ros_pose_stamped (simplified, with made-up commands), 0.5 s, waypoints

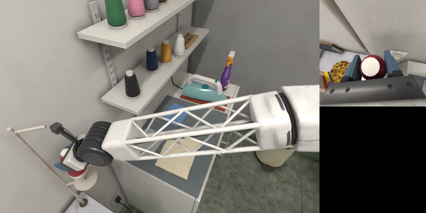R 724 -914 319, 49 -64 -59, -79 -61 0, 51. Camera 691 -476 825, -47 -54 -69, -73 69 -4
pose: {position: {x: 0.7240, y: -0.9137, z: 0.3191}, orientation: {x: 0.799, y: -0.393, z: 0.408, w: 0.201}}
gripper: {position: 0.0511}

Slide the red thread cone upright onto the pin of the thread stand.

pose: {position: {x: 0.7231, y: -0.9135, z: 0.2568}, orientation: {x: 0.799, y: -0.393, z: 0.408, w: 0.201}}
gripper: {position: 0.0432}
